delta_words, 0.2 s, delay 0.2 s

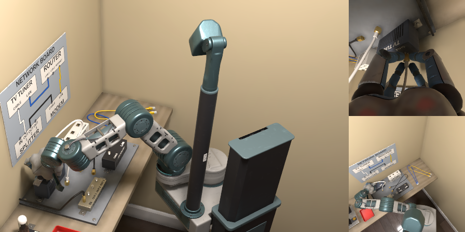R -391 1192 1193, -36 80 48, -91 -42 2, 22, tips 0 -21 158, 21 0 158, 0 20 157, -18 0 157. Base. Camera 1312, 4 61 79, 100 -7 0

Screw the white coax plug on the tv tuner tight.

R right 2 up 2 away 2 ccw 41 open 6t500497500i502500500m500503500r495500500 B500500500
